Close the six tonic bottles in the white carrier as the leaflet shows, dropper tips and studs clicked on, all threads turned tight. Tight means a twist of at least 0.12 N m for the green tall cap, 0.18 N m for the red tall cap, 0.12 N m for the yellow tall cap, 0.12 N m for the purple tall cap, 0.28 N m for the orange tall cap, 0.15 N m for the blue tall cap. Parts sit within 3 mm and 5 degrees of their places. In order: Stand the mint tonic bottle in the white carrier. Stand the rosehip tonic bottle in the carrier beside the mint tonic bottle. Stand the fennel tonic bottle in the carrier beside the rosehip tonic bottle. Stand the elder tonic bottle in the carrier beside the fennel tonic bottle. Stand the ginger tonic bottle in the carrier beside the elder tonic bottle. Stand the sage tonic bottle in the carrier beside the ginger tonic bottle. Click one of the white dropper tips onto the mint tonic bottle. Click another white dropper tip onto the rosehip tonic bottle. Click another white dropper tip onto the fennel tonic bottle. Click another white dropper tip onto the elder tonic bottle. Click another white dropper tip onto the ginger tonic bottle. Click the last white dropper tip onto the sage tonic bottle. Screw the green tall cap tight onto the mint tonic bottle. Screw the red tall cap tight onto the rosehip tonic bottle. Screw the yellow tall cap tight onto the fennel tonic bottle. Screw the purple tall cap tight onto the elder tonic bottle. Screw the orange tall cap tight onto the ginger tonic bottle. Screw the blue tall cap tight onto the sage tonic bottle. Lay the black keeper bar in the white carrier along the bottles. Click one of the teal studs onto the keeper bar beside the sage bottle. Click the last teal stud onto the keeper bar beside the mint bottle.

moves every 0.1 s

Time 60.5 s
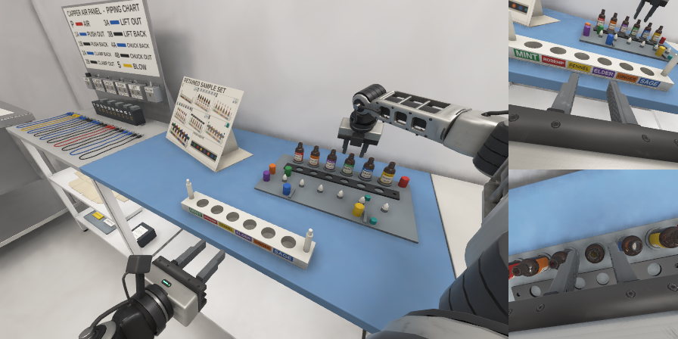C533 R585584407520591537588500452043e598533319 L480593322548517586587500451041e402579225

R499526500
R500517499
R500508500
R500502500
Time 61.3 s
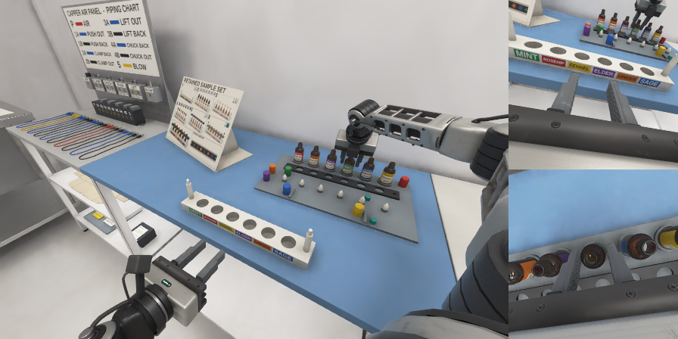C533 R585592407520591537588500452036e598534319 L480593322548517586587500451041e402579225

R500500500500500500493
hold
R500500500500500500493
hold
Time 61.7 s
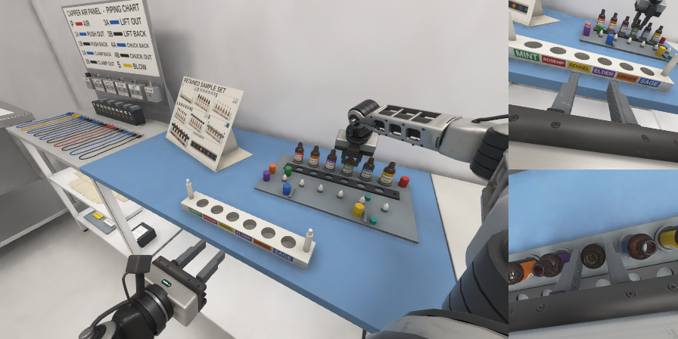C533 R585592407520591537588500452032e598534319 L480593322548517586587500451041e402579225

R500498500
R500489500500500500504
R500478500
R498468499 L500500500
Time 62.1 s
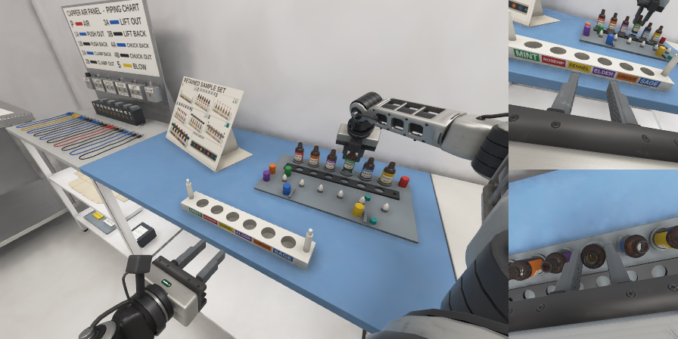C533 R585585407520591537588500452032e598534319 L480593322548517586587500451041e402579225

R495461498
R485458495
R472460491
R458472486499499501500
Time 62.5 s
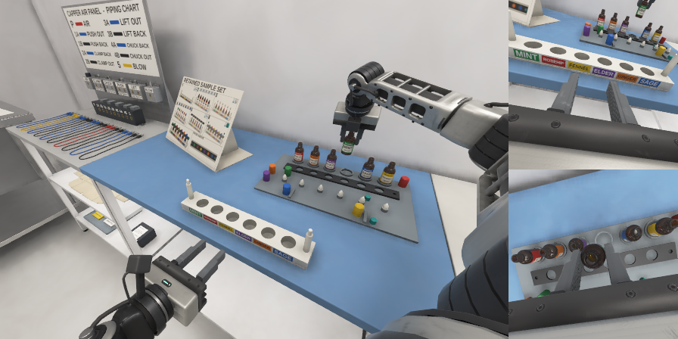C533 R576568404520591537588500453032e597531320 L480593322548517586587500451041e402579225

R449486482498499501500
R444495480e487495510
R442499479498500501500e484493512
R442500479
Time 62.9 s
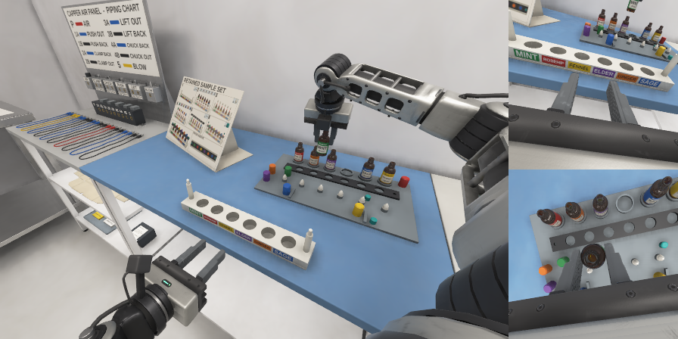C533 R552566395519592535588500453032e592529325 L480593322548517586587500451041e402579225

R442501479
R442501479498499501500
R442500479 L500500500
R442500479498499501500
